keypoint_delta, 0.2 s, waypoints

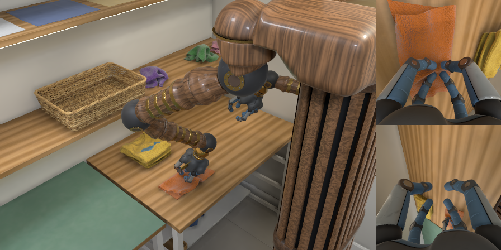R 230 966 1574, -41 82 40, -7 41 -91, 49, tips 0 -35 179, 34 0 179, 0 34 179, -35 0 179. L -39 1164 1333, -34 88 32, -94 -33 -8, 23, tips 0 22 177, 20 1 176, -1 -21 176, -19 0 176. Base. Camera 1196, -2 55 83, 100 3 0

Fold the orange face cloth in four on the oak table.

R500500500500498504499502496t500500500i500500500m500500500r500500500 L502502499504501501496498500t500502501i503499502m501497502r497500502 B500500500
